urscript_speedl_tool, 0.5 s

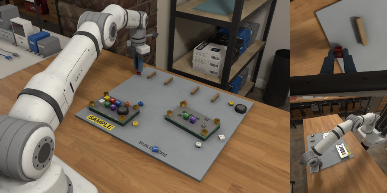R -31 611 1120, 0 100 1, 62 1 -79, 17. Base. Camera 1508, 0 57 82, 100 0 0

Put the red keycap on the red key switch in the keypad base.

speedl(in_tool([0.001, 0.000, 0.023, 0.00, 0.00, 0.00]), a=5)
rq_move(238)
set_base([0.000, 0.000, 0.000])
